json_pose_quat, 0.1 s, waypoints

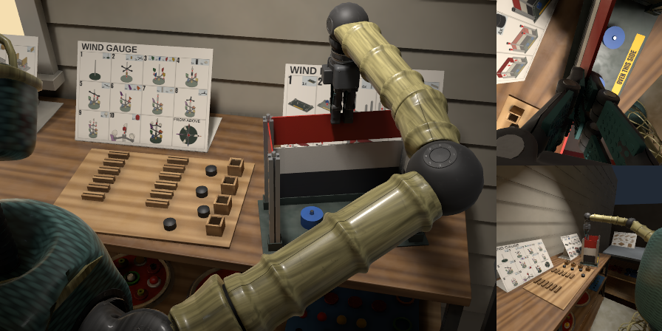R 829 -246 272, 0 0 -100, -87 -50 1, 3. Base. Camera -322 -611 1040, 70 38 -61, 45 -89 -3
{"arm": {"position": [0.829, -0.246, 0.272], "rotation": [0.003, 0.866, -0.500, 0.000], "gripper": 0.003}, "base": [0.000, 0.000, 0.000]}

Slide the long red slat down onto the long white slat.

{"arm": {"position": [0.829, -0.246, 0.267], "gripper": 0.000}, "base": [0.001, 0.000, -0.001]}
